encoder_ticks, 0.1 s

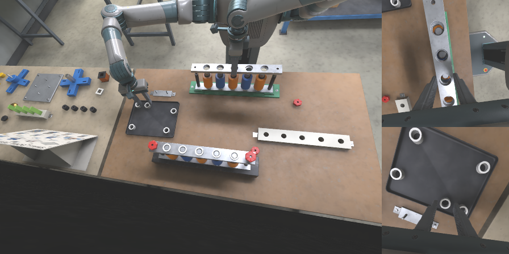R joints 124 70 -121 102 -79 88 14, 538 -494 46, 0 0 -100, 28 -96 0, 43. L joints 136 10 -104 115 -48 71 1, 395 -40 177, 0 1 -100, -100 -1 0, 44. Torso joints 512. Base. Camera 964 -33 844, -36 -21 -91, -17 97 -16
3456,2839,670,3214,1149,3053,2203,43,3598,2166,862,3351,1499,2852,2061,44,512,0,0,2048

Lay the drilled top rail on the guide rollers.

3456,2841,671,3216,1146,3051,2208,43,3598,2166,863,3350,1500,2854,2061,34,512,0,0,2048
